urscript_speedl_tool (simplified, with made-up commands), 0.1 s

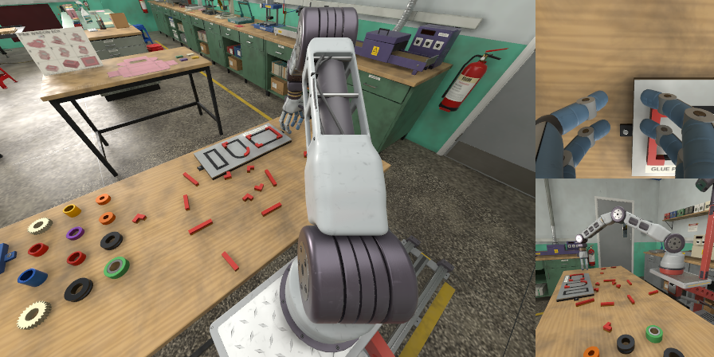R 114 509 807, 0 100 -1, -78 0 -62, 34, tips 18 -25 147, 18 25 147, -18 25 146, -18 -25 146. Base. Head -36 47. Camera 574, 0 74 68, 100 0 0

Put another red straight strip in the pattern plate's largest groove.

speedl(in_tool([0.219, -0.133, 0.000, 0.00, -0.01, -0.07]), a=5)
rq_move(185)
set_thumb([0.000, 0.000, 0.000])
set_index([0.000, 0.000, 0.000])
set_middle([0.000, 0.000, 0.000])
set_ring([0.000, 0.000, 0.000])
set_base([0.000, 0.000, 0.00])
set_head([0.00, 0.00])
